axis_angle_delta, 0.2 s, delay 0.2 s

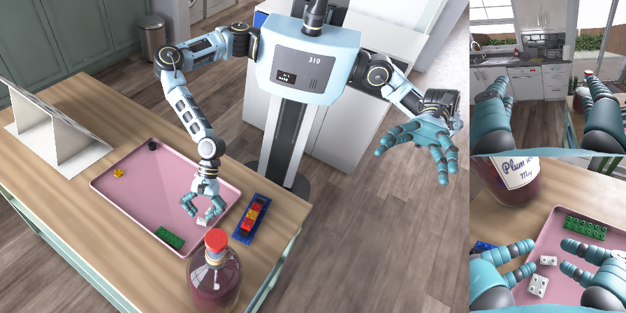R 614 -154 838, 63 10 -77, 15 -99 0, 31, tips 19 -24 109, 19 24 109, -19 24 109, -19 -24 109. L 529 292 1214, 95 -30 -7, -31 -95 -6, 112, tips 19 66 131, 19 -66 131, -19 -66 131, -19 66 131. Base. Camera 1054 50 1660, -65 -17 -74, -32 94 6

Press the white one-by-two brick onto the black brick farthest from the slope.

right position: 0.3 -0.1 -0.6; rotation: -0.04 0.00 -1.00 2.1; gripper: 3.1; thumb: 0.0 0.0 0.0; index: 0.0 0.0 0.0; middle: 0.0 0.0 0.0; ring: 0.0 0.0 0.0
left position: 0.0 0.0 0.0
base: 0.0 0.0 0.0
